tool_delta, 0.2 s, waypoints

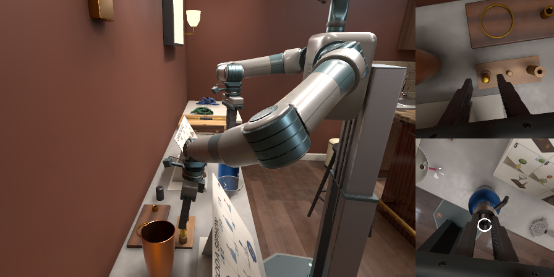R 109 355 1074, 0 100 0, -30 0 95, 24. L -73 547 713, -18 98 0, 1 0 100, 48. Base. Camera 652, 1 34 94, 100 -2 0

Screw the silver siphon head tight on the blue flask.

R500500501500500618477 L500500500499499500500 B500500500
